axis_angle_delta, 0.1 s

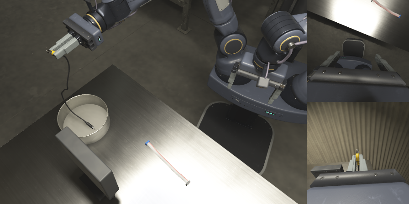R 569 -576 377, 96 -27 -10, -27 -96 0, 9. L 371 -66 270, 0 0 -100, 0 -100 0, 110. Base. Camera 898 -114 886, -50 -25 -83, -45 89 0

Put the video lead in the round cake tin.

right position: 1.9 -3.3 -3.9; rotation: 0.20 0.98 0.00 2.6; gripper: 0.0
left position: 0.0 0.0 0.0; rotation: 0.82 0.57 0.11 0.1
base: 0.0 0.0 0.0
